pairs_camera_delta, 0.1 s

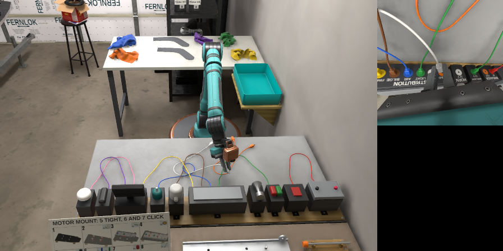R 188 212 1481, 25 95 16, 89 -29 36, 13. Camera 1209, 1 -76 -65

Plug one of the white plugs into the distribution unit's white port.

position x=+2 y=+28 z=-31 rotation rx=-0.9 ry=+13.6 rz=+11.8 grip=-13
